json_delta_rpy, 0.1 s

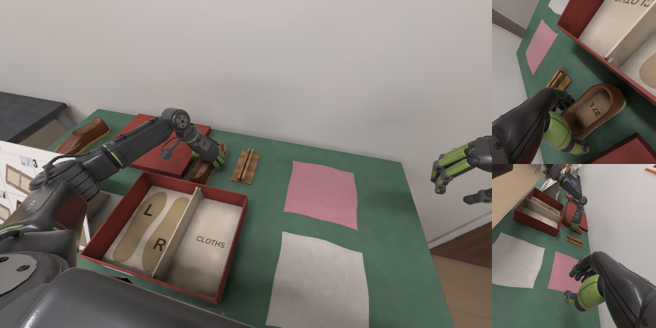R 388 -302 310, -1 0 -100, 34 94 0, 28, tips 15 25 124, 21 68 125, 4 69 125, -13 69 121, -28 70 109. L 535 298 47, 25 27 -93, 2 96 28, 82, tips 15 1 125, 21 -96 125, 4 -95 125, -12 -96 122, -28 -95 107. Base. Head 15 49. Camera 98 20 618, 63 17 -76, 26 -96 0

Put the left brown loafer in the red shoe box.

{"left": {"grip": 0.86}}
